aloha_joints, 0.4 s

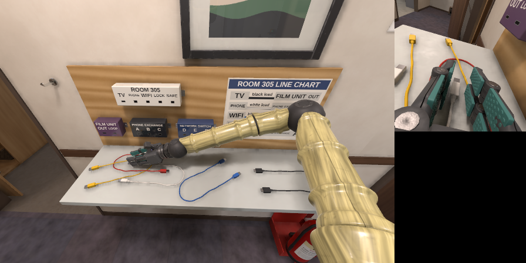R joints 97 28 66 112 1 6 89, 684 215 41, 22 91 -36, 97 -23 1, 28. Torso joints 558. Head -7 36. Camera 137 -12 572, 80 -10 -59, -13 -99 0
[1.695, 0.481, 1.157, 1.949, 0.019, 0.105, 1.559, 0.25, 0.558, -0.129, 0.631]

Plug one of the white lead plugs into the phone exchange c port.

[1.629, 0.491, 1.187, 1.939, -0.091, 0.107, 1.615, 0.25, 0.559, -0.129, 0.631]
